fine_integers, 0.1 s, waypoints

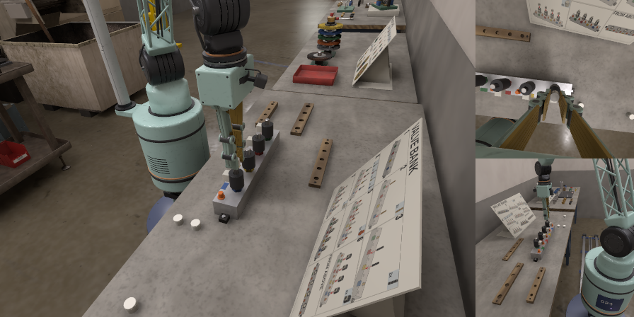R -340 -466 161, 0 0 -100, -100 0 0, 24. Base. Camera -866 -736 582, 72 36 -59, 40 -91 -7
-33989,-46610,16053,-22211,22217,10,2368,0,0,0

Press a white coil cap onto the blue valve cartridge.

-33999,-46621,14300,-22250,22249,32,0,60,7,-1
